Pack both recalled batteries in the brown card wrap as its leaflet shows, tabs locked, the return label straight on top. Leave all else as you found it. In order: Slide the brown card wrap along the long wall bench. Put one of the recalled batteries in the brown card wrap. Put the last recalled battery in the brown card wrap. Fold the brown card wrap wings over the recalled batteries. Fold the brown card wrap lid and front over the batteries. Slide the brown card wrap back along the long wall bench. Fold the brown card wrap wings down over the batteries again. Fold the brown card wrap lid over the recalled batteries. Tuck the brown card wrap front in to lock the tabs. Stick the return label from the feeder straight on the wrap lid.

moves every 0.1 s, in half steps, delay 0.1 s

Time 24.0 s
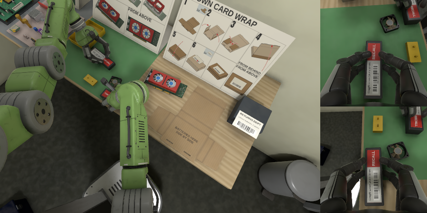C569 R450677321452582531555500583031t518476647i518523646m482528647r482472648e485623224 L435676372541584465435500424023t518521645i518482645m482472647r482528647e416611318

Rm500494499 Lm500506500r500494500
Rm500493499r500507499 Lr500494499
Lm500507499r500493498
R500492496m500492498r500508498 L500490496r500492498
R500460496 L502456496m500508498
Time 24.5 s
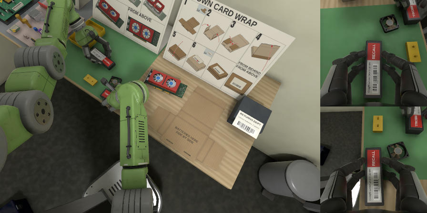C569 R450677321452582531555500583034t518475647i518525646m482528648r482472648e485623224 L434676372541584465435500424033t518524646i518475646m482472648r482528648e416611318

R504430496m500491498r500509498 L505426491r500492498
R519424486 L522422478500498500500m500509498r500491498
R539444472m500490497r500510497 L542440458500496500500m500510497
R564470458r500511497 L565464441500496500500r500490497
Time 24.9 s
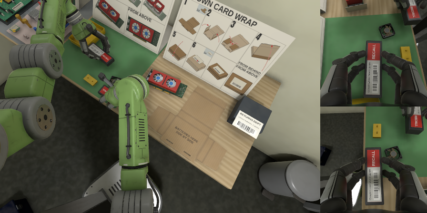C569 R451668321452582532555500583034t518475647i518525646m482528647r482472647e486621223 L435667372541584465435500424033t518525646i518475646m482472648r482528647e417606315

R581490448m500489497 L580482430500496500500m500511497
R591504441500500500500r500511497 L589492423498496498500r500489497e533524430
R593506441m500488497r500512497 L591494423498496498500m500511497
R591506441 L589496423498496498500m500512496r500488496
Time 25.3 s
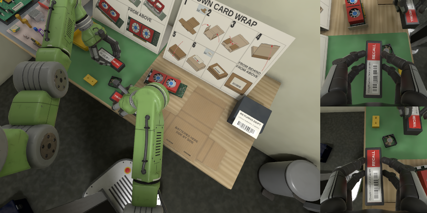C569 R467663311452582532556500583034t518475647i518525646m482528647r482472647e491622214 L452661358542585467438500421033t518525646i518475646m482472647r482528647e424608301

R591506443498502500500m500487496r500513496 L589496423498494498500
R593506443 L589494423498494498500m500513496r500487496
R595506441m500486496r500514496e521508470 L589494423500494498500
R593506441e521510472 L589494423500496498500m500514496r500486496
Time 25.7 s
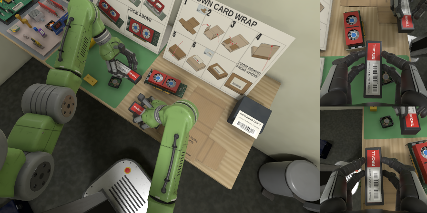C569 R487665300452582532556500583034t518475647i518525646m482528647r482473647e496624205 L470661343544584468442500419033t518525646i518475646m482472647r482528647e429612286

R593504441m500485496 L589494423500496498500
R593506441r500515496 L591492423498494498500r500485496
R593506441m500484496 L582494430498494498500m500515496
R593506443500502498500r500516495 L548496457r500484496
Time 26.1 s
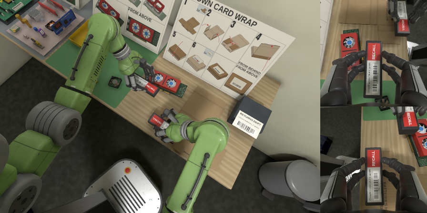C569 R506666288452582532556500583034t518475647i518525646m482528647r482473647e500625200 L489660328545584470445500417033t518525646i518475646m482472647r482528647e433615275

R585506448 L516496482m500516496
R551504467m500483495
R519498486r500517495 Lm500517495r500483496
Rm500482495
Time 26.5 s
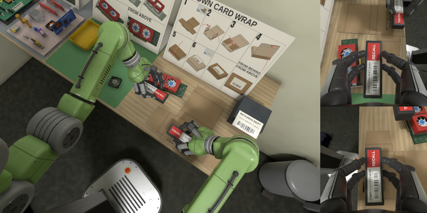C569 R522668278453582533557500582034t518475647i518525646m482528647r482473647e504625197 L496660322546584470446500416033t518525646i518475646m482473647r482527647e433616272

Lm500518495r500482495
R498498498m500481495r500518495 Lr500482495
hold
R500508498m500480494 L500498498m500519495r500481495
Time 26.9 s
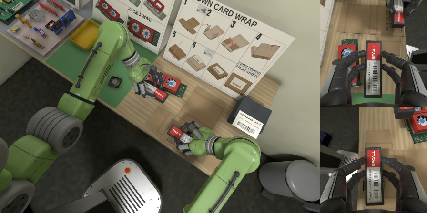C569 R523668278453582533557500582034t518475647i518525646m482528647r482473647e504624197 L495660322546584470446500416033t518525646i518475646m482473647r482527647e433616272

R498528496500502500500r500519494
R496540496 Lm500520494
R496536496500502500500m500479494r500520494 Lr500480494
R500522498t500495500i500505500m500484495r500515495
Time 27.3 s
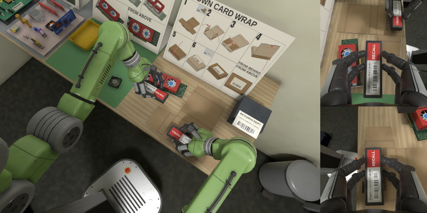C569 R522673278453582533558500582034t518475647i518525646m482527647r482473647e504626197 L496660322546584470446500416033t518525646i518475646m482473647r482527647e433616272

R500510496t500489500i500511500m500491496r500508496 Lm500521494r500479494
R500502496t500489499i500511500m500494496r500505496
Rt500493500m500496497r500504497 Lr500479493
Rm500497498r500503498 Lm500522493r500478493
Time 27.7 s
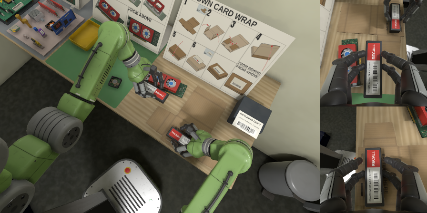C569 R522676278453582533558500581052t518465647i518534646m482528646r482472645e504628196 L495660322546584470446500416033t518525646i518475646m482473647r482527647e433616272

Rm500499499r500501499
Rm500501500r500499500 Lm500523493
Rm500502501r500499501 Lr500477493
Rm500503501r500498501 Lr500477492
Rm500505501r500496501 Lm500524492
Rm500506501r500494501 Lr500476492
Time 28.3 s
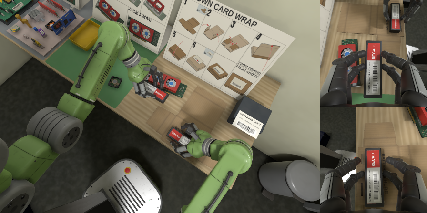C569 R522676278453582533558500581058t518463647i518537646m482530645r482469645e504628196 L495660322546584470446500416033t518525646i518475646m482473647r482527647e433616272

Rm500505501
Lm500525492
Lr500475491
Rm500501500
R502484496t500498500i500502500m500503500r500497500 Lm500526491
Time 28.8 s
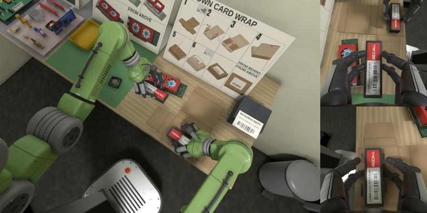C569 R522676278453582533558500581058t518463647i518537646m482536647r482464646e504628196 L496660322546584470446500416033t518525646i518475646m482473647r482527647e433616272

R505458493
R517442486500500498500t500503500i500497500m500496500r500504500 L515498487r500474490
R532446479497500494500t500510499i500488499m500487499r500513499 L544502462m500527490
R551464469493500491500t500502500i500498500m500497500r500502500 L569506443502502502500
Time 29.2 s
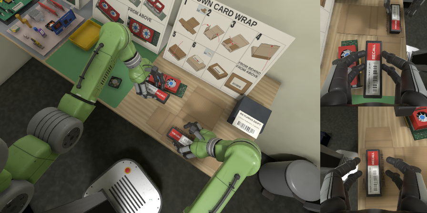C569 R525668276455583533558499581057t518464647i518536646m482536647r482464646e504625196 L498660321546584470446500416033t518525646i518475646m482473647r482527647e434616271

R570482459489500487500m500503500 L580508434502504500500r500474490
R586496453486500483500 L582506434m500528490r500473490
R590502451484500481500i500503500 L580506434500502500500
R589502449484500481500 L580506436500502500500m500529490
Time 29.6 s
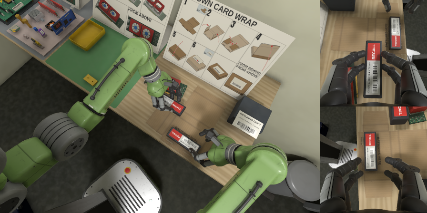C569 R541665268463589527559500581055t518464647i518535646m482535646r482465646e509620197 L515662308545584470444500417033t518525646i518475646m482473647r482527647e437618268

R589502449486498479500 L578506436500502498500
R574502459488498483500 L578506436500502498500r500472489
R538500478493500491500 L578506436500502498500m500530489
L565504447500502498500
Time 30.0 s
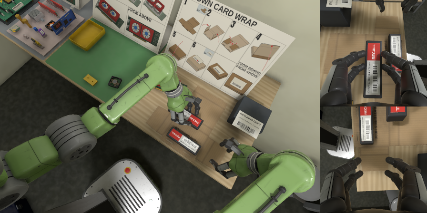C569 R557666260473594519558500581056t518464647i518536646m482536646r482465646e515618199 L529664297544584469443500418033t518525646i518475646m482473647r482527647e442619267

R498498498 L533500471
R496498498500500498500e500512502 Lr500471489e510524503
Lm500531488
Le507520505
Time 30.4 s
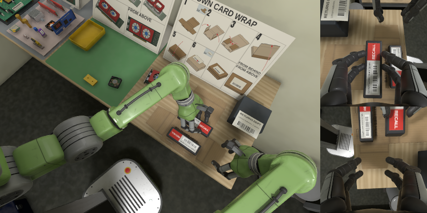C569 R558666259474595518558500581056t518464647i518536646m482536646r482465646e515619199 L538665290544584468442500418033t518525646i518475646m482473647r482527647e446619266

Le507518505
Lr500470488e507516505
Lm500532487e506514503
Le506514503
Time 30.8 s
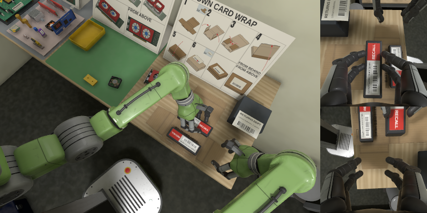C569 R558666259475595518558500581056t518464647i518536646m482536646r482465646e515620199 L538665290545584468442500418033t518525646i518475646m482473647r482527647e446620267

Le506514503
R496498500 Lm500533487r500469488e506514503
Le506514503
Lr500469487e506514503
Le506514503
Lm500534486r500468487e506514503
Le506514503
Le506514503
L498500498
L500516498m500535485r500467486
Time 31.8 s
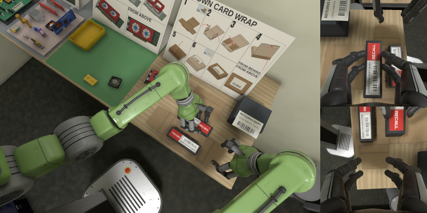C569 R558666259475595518558500581056t518464647i518536646m482536646r482465646e515620199 L538665290545584468442500418033t518525646i518475646m482473647r482527647e446620267

L500532500
L500538500
L500536500m500536485
L500528498
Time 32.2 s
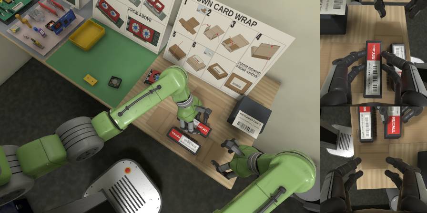C569 R558666259475595518558500581056t518464647i518536646m482536646r482465646e515620199 L539671290544584468442500418033t518525646i518475646m482473647r482527647e447622267

L498520498t500503500i500497500m500533485r500469486
L496510498t500509501i500491501m500528488r500474489
Lt500510500i500490500m500524489r500478490
Lm500522490r500479491
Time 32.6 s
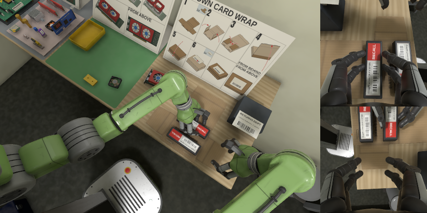C569 R558666259475595518558500581056t518464647i518536646m482536646r482465646e515620199 L539676290545584468442500419040t518528647i518472647m482474646r482527646e446624266

Lm500521491r500480492
Lt500501500m500519492r500481492
Lm500517493r500482493
Lm500515494r500483494
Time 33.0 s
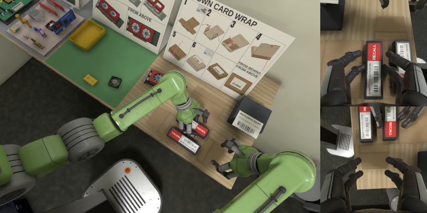C569 R558666259475595518558500581056t518464647i518536646m482536646r482465646e515620199 L539676290545584468442500418054t518535646i518465646m482474645r482528645e446624266

Lm500514496r500484496
Lm500512497r500486496
Lm500511497r500487497
Lm500509498r500488498
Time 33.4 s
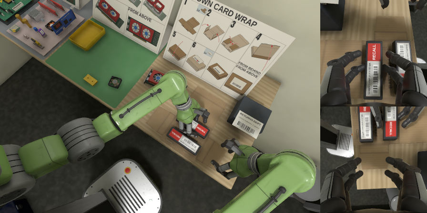C569 R558666259475595518558500581056t518464647i518536646m482536646r482465646e515620199 L539676290545584468442500418055t518535646i518465646m482473645r482528644e446624266

Lm500508498r500490498
Lm500506499r500491499
Lm500505499r500493499
Lm500504500r500494499
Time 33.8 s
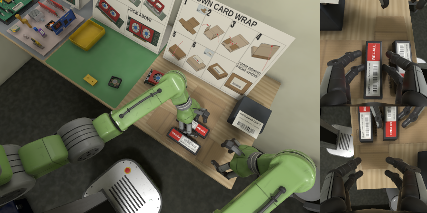C569 R558666259475595518558500581056t518464647i518536646m482536646r482465646e515620199 L539676290545584468442500418055t518535646i518465646m482472645r482528645e446624266

Lm500503500r500495499
Lm500502500r500497500
Lm500501500r500498500
Lm500499500r500500501
Lm500498500r500501500
Lm500498501r500502500
Lm500496501r500503500
Lm500496500r500505500
L498502500m500496500r500505500
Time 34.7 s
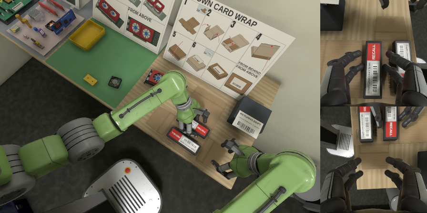C569 R558666259475595518558500581056t518464647i518536646m482536646r482465646e515620199 L539676290545584468442500418055t518535646i518465646m482467647r482531646e446624266

hold
Lm500499500
hold
hold
L498496502489498509500i500499500m500499500
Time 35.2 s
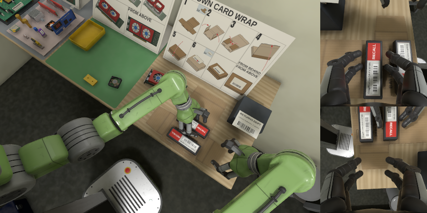C569 R558666259475595518558500581056t518464647i518536646m482536646r482465646e515620199 L539676290545584468442500418055t518535646i518465646m482465646r482535646e446624267

L501492506476498518500
L503488508472500521500
L501488506472502521500
L496488496477500516500
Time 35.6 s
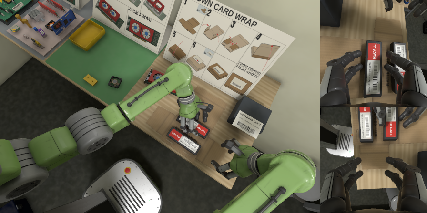C569 R558666259475595518558500581056t518464647i518536646m482536646r482465646e515620199 L539675291535582455444481420055t518535646i518464646m482464646r482535646e453620272

L488490485483500512500
L482494476489500507500m500501500
L479496474492500505500
L477498472492500505500
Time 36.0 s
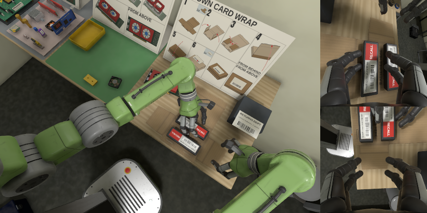C569 R558666259475595518558500581056t518464647i518536646m482536646r482465646e515620199 L536673288529579446446467423055t518535646i518464646m482463647r482535646e457616276

L480494476494500505500
L479478494500500498500m500502500
L477460516505500491500
L463462528513500493500m500502500
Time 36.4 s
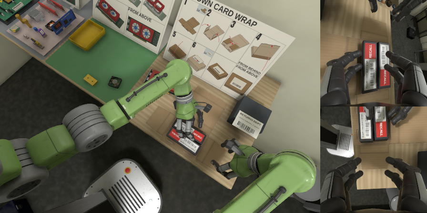C569 R558666259475595518558500581056t518464647i518536646m482536646r482465646e515620199 L532670285529578445446466423055t518535646i518464646m482463647r482535646e453615273

L445474531520502496500
Re502498502 L427486533526502499500m500499500e453514474
Re502496502 L417494536528504503500e451524471
L411498537531504505500
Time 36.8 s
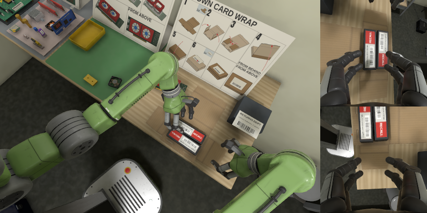C569 R558666259475595518558500581056t518464647i518536646m482536646r482465646e515619199 L520666292531585458445480419055t518535646i518464646m482464647r482535646e444616269

L411498537533504507500
L411498537533504507500
L417498534529504505500
L446500521518504504500
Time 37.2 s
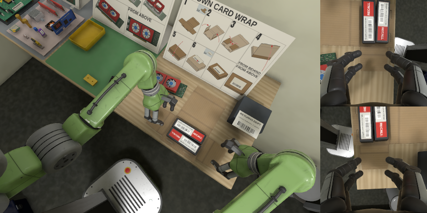C569 R558666259475595518558500581056t518464647i518536646m482536646r482465646e515619199 L502665300527594477443496418055t518535646i518464646m482464647r482535646e433619261

hold
L496502500
hold
L500500500
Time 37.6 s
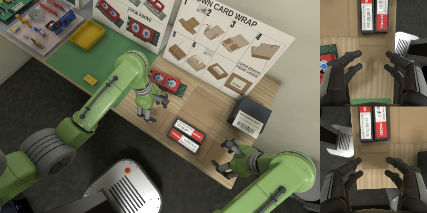C569 R558666259475595518558500581056t518464647i518536646m482536646r482465646e515619199 L497665302525595482442500418055t518535646i518464646m482464647r482535646e430619258

R500498504 L500498504 B498499500
R503498510 L503498510 B495498500
R505498514 L505498514 B492496500
R506498516 L506498516 B490495500
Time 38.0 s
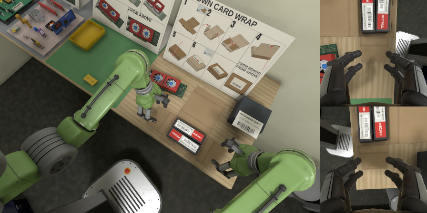C569 R558666260475595518558500581056t518464647i518536646m482536646r482465646e516619199 L498666303525595482442500418055t518535646i518464646m482464647r482535646e430619258

R506498516 L506498516 B490495500
R505498512 L505498512 B492496500
R503498508 L505500506 B495498500
L502500504
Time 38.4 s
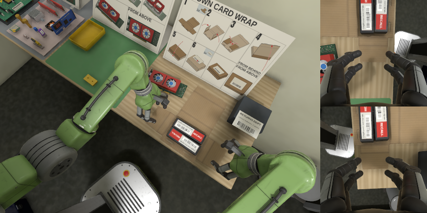C569 R558665259475595518558500581056t518464647i518536646m482536646r482465646e516618198 L497665302525595482442500418055t518535646i518464646m482464647r482535646e431619257

hold
hold
hold
hold
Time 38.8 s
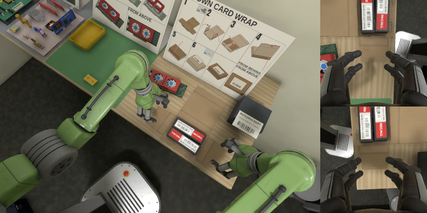C569 R558666259475595518558500581056t518464647i518536646m482536646r482465646e516618198 L497666303525595482442500418055t518535646i518464646m482464647r482535646e431619257

R500502496500500498500 L496502496
R509524493495498492500 L490524503505500508500
R517546490491498487500 L485546508509498513500
R517552490491498487500 L487552507509498511500
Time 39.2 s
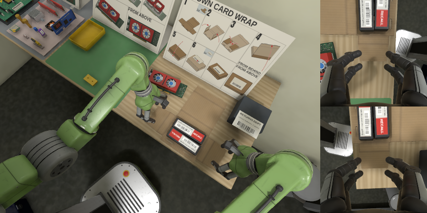C569 R559669258478596516557500582056t518464647i518536646m482536646r482465646e516619198 L496669303522596484442499418055t518535646i518464646m482464647r482535646e431620257

R511544493495500490500 L490544505509500507500
R506534495 L496534500
R500528496500500498500 L498528498502500502500
R498516498 L498516496
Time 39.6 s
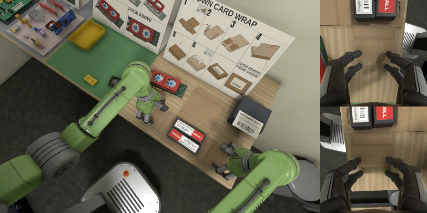C569 R562678257483598512557500582056t518464647i518536646m482536646r482465646e515624198 L494678304517598488443500418055t518535646i518464646m482464647r482535646e431623256

hold
Rr500499501 Lr500501501
Lm500501500r500502501
L500506498
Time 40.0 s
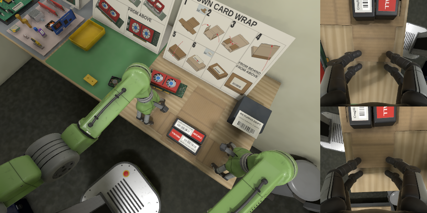C569 R562679257483598512557500582056t518464647i518536646m482536646r482465646e515624198 L494679304517598489443501418055t518535646i518464646m482463646r482534646e431624256

R492504501 L504504496m500501501r500503501
R488502505m500501501 L507502491
R485500508 L509502489
R487498507r500499501 L509498489r500502501
